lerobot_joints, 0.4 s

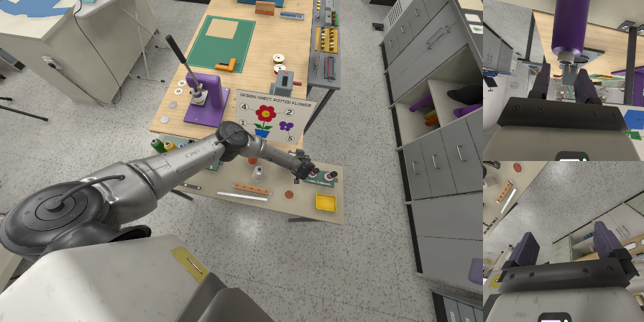R joints 132 71 -113 123 -69 98 -129, 384 -347 603, 0 0 -100, 0 -100 0, 94. L joints 61 3 -104 58 27 -71 109, 620 31 153, 58 30 -75, -46 89 0, 43. Torso joints 669. Base. Head 39 69. Camera 203 35 894, 28 23 -93, 63 -77 0
{"right_j1.pos": 132.5, "right_j2.pos": 70.7, "right_j3.pos": -112.7, "right_j4.pos": 123.1, "right_j5.pos": -69.2, "right_j6.pos": 97.7, "right_j7.pos": -129.0, "right_grip.pos": 100, "left_j1.pos": 61.0, "left_j2.pos": 2.5, "left_j3.pos": -103.9, "left_j4.pos": 57.9, "left_j5.pos": 26.9, "left_j6.pos": -70.7, "left_j7.pos": 109.2, "left_grip.pos": 46, "t1.pos": 668.8, "forward.pos": 0.0, "left.pos": 0.0, "turn_left.pos": 0.0, "pan.pos": 39.2, "tilt.pos": 68.7}

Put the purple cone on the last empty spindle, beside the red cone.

{"right_j1.pos": 132.5, "right_j2.pos": 70.8, "right_j3.pos": -112.7, "right_j4.pos": 123.1, "right_j5.pos": -69.2, "right_j6.pos": 97.7, "right_j7.pos": -129.0, "right_grip.pos": 100, "left_j1.pos": 60.0, "left_j2.pos": 1.6, "left_j3.pos": -103.8, "left_j4.pos": 54.1, "left_j5.pos": 26.6, "left_j6.pos": -68.1, "left_j7.pos": 108.3, "left_grip.pos": 46, "t1.pos": 668.9, "forward.pos": 0.1, "left.pos": 0.0, "turn_left.pos": 0.0, "pan.pos": 39.2, "tilt.pos": 68.7}
